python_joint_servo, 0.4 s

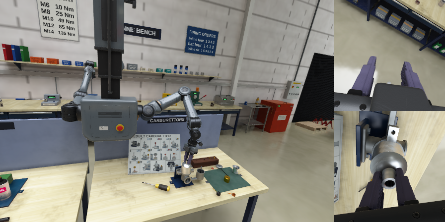R joints -33 122 -116 125 46 17 -40, -153 -522 207, -9 19 -98, -90 -44 0, 24. L joints 90 4 -12 53 6 -95 21, 778 269 666, 73 19 -66, 36 -92 14, 47. Torso joints 521. Base. Camera -1030 -73 841, 92 -28 -27, -26 -96 9
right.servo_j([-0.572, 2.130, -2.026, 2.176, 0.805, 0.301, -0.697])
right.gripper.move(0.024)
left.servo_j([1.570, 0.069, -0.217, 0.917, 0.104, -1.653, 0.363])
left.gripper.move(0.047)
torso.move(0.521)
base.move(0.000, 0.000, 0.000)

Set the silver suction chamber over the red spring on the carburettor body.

right.servo_j([-0.572, 2.130, -2.027, 2.176, 0.807, 0.302, -0.696])
right.gripper.move(0.039)
